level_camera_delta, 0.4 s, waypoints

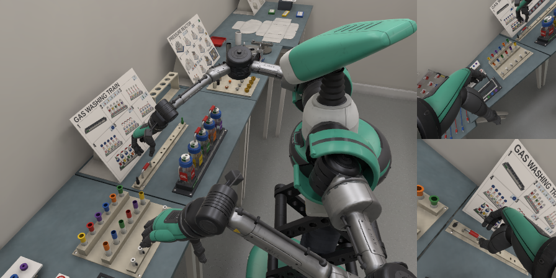R -247 794 939, 2 100 0, -94 2 35, 28, tips 15 25 124, 24 68 126, 6 68 125, -10 40 66, -22 39 60. L -74 610 415, 1 100 0, 86 -1 -50, 96, tips 15 12 123, 21 -106 124, 4 -106 125, -13 -107 122, -28 -104 102. Base. Camera 908, -1 62 79, 100 2 0

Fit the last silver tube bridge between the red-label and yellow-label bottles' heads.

R493553499500500502499t500500500i500499500m500500500r500500500l500500500 L500500500 B500500500
